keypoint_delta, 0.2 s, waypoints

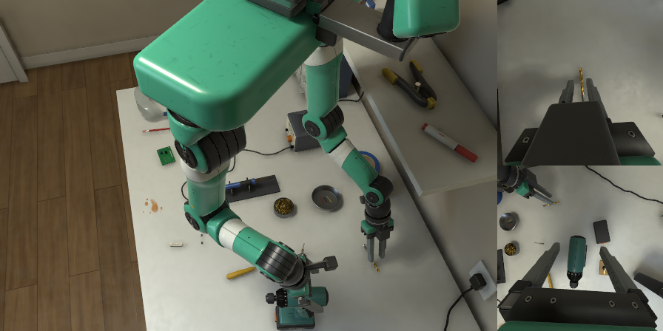R 154 1092 419, 42 90 12, 5 11 -99, 80. L 367 1308 605, 12 94 -33, -94 0 -35, 24. Base. Camera 1346, 0 82 58, 100 0 0

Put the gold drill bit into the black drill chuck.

R499501501502499498500498498 L498505504 B500500500
